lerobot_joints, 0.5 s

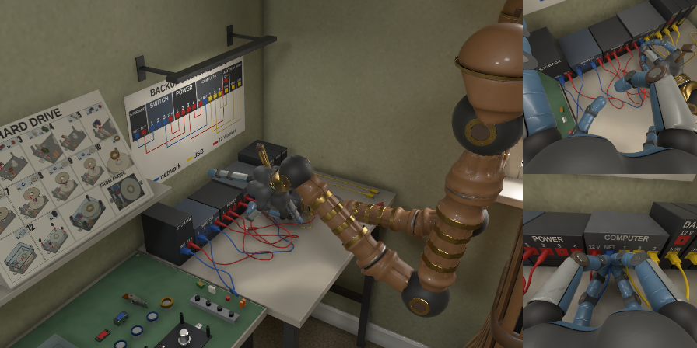R joints 86 -19 -81 84 -13 -2 126, 793 -106 55, 98 -3 -19, -15 -73 -66, 1, tips 0 -11 177, 13 0 177, 1 10 178, -10 -1 179. L joints -2 1 3 128 21 -85 113, 663 144 224, 65 -36 -67, 8 -85 53, 28, tips 0 24 163, 146 0 157, 0 -24 163, -146 0 157. Torso joints 456. Base. Camera -12 1209 1011, 45 -74 -49, -85 -52 0
{"right_j1.pos": 86.0, "right_j2.pos": -19.3, "right_j3.pos": -81.5, "right_j4.pos": 84.0, "right_j5.pos": -12.7, "right_j6.pos": -2.2, "right_j7.pos": 125.8, "right_grip.pos": 1, "right_thumb_x.pos": 0.0, "right_thumb_y.pos": -10.7, "right_thumb_z.pos": 176.5, "right_index_x.pos": 12.9, "right_index_y.pos": 0.2, "right_index_z.pos": 177.3, "right_middle_x.pos": 0.9, "right_middle_y.pos": 10.2, "right_middle_z.pos": 178.4, "right_ring_x.pos": -10.3, "right_ring_y.pos": -1.1, "right_ring_z.pos": 178.5, "left_j1.pos": -2.2, "left_j2.pos": 1.0, "left_j3.pos": 2.8, "left_j4.pos": 128.0, "left_j5.pos": 21.4, "left_j6.pos": -85.2, "left_j7.pos": 112.6, "left_grip.pos": 14, "left_thumb_x.pos": 0.0, "left_thumb_y.pos": 24.1, "left_thumb_z.pos": 162.8, "left_index_x.pos": 145.8, "left_index_y.pos": 0.1, "left_index_z.pos": 157.3, "left_middle_x.pos": 0.3, "left_middle_y.pos": -23.7, "left_middle_z.pos": 162.6, "left_ring_x.pos": -146.1, "left_ring_y.pos": 0.3, "left_ring_z.pos": 157.4, "t1.pos": 455.5, "forward.pos": 0.0, "left.pos": 0.0, "turn_left.pos": 0.0}

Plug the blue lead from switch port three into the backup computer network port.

{"right_j1.pos": 86.1, "right_j2.pos": -19.3, "right_j3.pos": -81.5, "right_j4.pos": 84.1, "right_j5.pos": -12.7, "right_j6.pos": -2.3, "right_j7.pos": 125.8, "right_grip.pos": 14, "right_thumb_x.pos": 0.0, "right_thumb_y.pos": -23.8, "right_thumb_z.pos": 178.7, "right_index_x.pos": 23.5, "right_index_y.pos": 0.1, "right_index_z.pos": 178.5, "right_middle_x.pos": -0.2, "right_middle_y.pos": 23.3, "right_middle_z.pos": 179.4, "right_ring_x.pos": -27.1, "right_ring_y.pos": 0.5, "right_ring_z.pos": 179.3, "left_j1.pos": -2.2, "left_j2.pos": 1.0, "left_j3.pos": 2.8, "left_j4.pos": 128.0, "left_j5.pos": 21.4, "left_j6.pos": -85.2, "left_j7.pos": 112.6, "left_grip.pos": 14, "left_thumb_x.pos": 0.0, "left_thumb_y.pos": 24.2, "left_thumb_z.pos": 162.9, "left_index_x.pos": 145.4, "left_index_y.pos": 0.1, "left_index_z.pos": 157.6, "left_middle_x.pos": 0.3, "left_middle_y.pos": -23.8, "left_middle_z.pos": 162.7, "left_ring_x.pos": -146.0, "left_ring_y.pos": 0.3, "left_ring_z.pos": 157.5, "t1.pos": 455.5, "forward.pos": 0.1, "left.pos": 0.0, "turn_left.pos": 0.0}
